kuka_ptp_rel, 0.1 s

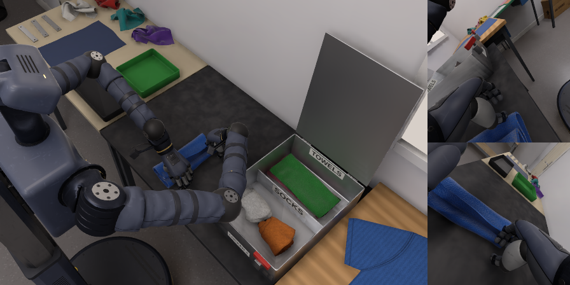R joints 61 28 -77 70 96 -57 -57, 569 -74 836, 0 -3 -100, 6 100 -3, 24, tips 15 27 124, 21 66 125, 4 67 126, -12 67 122, -28 69 109. L joints 73 21 -109 104 68 -29 -2, 375 -79 837, 0 -6 -100, 1 100 -6, 24, tips 15 -27 124, 21 -66 125, 4 -66 125, -12 -67 122, -28 -69 110. Torso joints 737. Base. Camera -37 -738 2062, 41 45 -79, 73 -68 -1

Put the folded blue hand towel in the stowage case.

R: PTP_REL {A1 -0.16, A2 0.81, A3 0.31, A4 0.36, A5 0.22, A6 -0.27, A7 -0.52}
R: GRIP(24.4)
L: PTP_REL {A1 -0.19, A2 -0.94, A3 0.34, A4 -0.54, A5 -0.34, A6 -0.39, A7 0.60}
L: GRIP(23.9)
